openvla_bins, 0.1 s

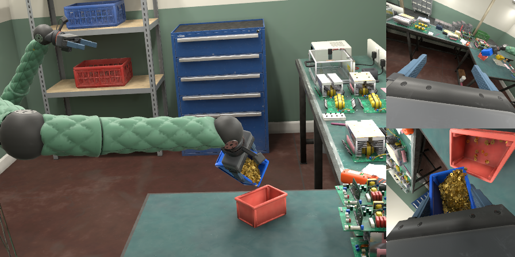R 159 106 1541, 34 46 82, -41 86 -32, 82. L -444 -349 2215, 95 26 -18, -24 22 -94, 110. Camera 761, -8 -94 -32

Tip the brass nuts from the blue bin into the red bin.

128 128 127 131 127 130 167 128 128 128 128 128 128 255
